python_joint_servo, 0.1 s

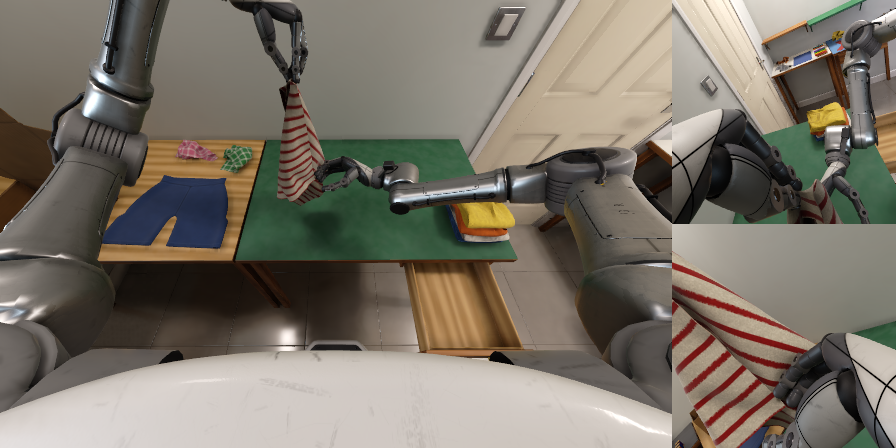R joints 64 47 -95 101 66 20 82, 602 40 1016, -37 90 -24, 92 39 5, 37, tips 14 24 135, 25 77 135, 6 78 135, -11 77 131. L joints 68 39 -19 98 95 -96 0, 634 90 1286, -14 -14 -98, -32 94 -9, 0, tips 17 -43 135, 25 -55 136, 9 -53 136, -11 -51 131. Torso joints 811. Base. Head 0 56. Camera 128 0 1497, 55 0 -83, 0 -100 0
right.servo_j([1.122, 0.817, -1.655, 1.764, 1.148, 0.344, 1.428])
right.gripper.move(0.037)
right.move_thumb(0.014, 0.024, 0.135)
right.move_index(0.025, 0.077, 0.135)
right.move_middle(0.006, 0.078, 0.135)
right.move_ring(-0.011, 0.077, 0.131)
left.servo_j([1.195, 0.677, -0.336, 1.709, 1.664, -1.667, -0.009])
left.gripper.move(0.000)
left.move_thumb(0.017, -0.043, 0.135)
left.move_index(0.025, -0.055, 0.136)
left.move_middle(0.009, -0.053, 0.136)
left.move_ring(-0.011, -0.051, 0.131)
torso.move(0.811)
base.move(0.000, 0.000, 0.000)
head.move(0.002, 0.978)

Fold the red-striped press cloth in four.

right.move_thumb(0.014, 0.025, 0.135)
right.move_index(0.025, 0.078, 0.135)
right.move_ring(-0.011, 0.078, 0.132)
left.move_thumb(0.023, -0.084, 0.113)
left.move_index(0.019, -0.032, 0.125)
left.move_middle(0.005, -0.040, 0.129)
left.move_ring(-0.011, -0.052, 0.131)
